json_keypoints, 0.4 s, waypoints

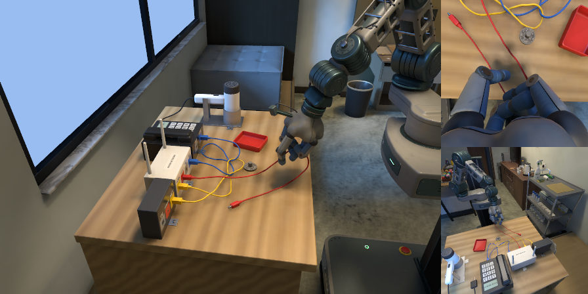R 450 76 71, 29 -3 -96, -65 -74 -18, 25, tips 0 -24 158, -16 0 127, 0 20 158, 23 0 96. Camera 493 912 638, 16 -83 -54, -99 -17 -3
{"arm": {"points": [415.1, 79.7, 185.6, 465.0, 92.8, 74.9, 435.7, 59.3, 67.0], "thumb": [0.0, -24.1, 157.9], "index": [-15.6, 0.0, 127.0], "middle": [0.0, 20.2, 157.6], "ring": [22.7, 0.0, 96.2]}}

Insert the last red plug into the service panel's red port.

{"arm": {"points": [436.8, 104.2, 186.0, 487.9, 132.6, 78.8, 476.1, 89.6, 71.3], "thumb": [0.0, -24.2, 157.8], "index": [-19.2, 0.0, 123.2], "middle": [0.0, 19.8, 157.9], "ring": [23.5, 0.0, 98.0]}}
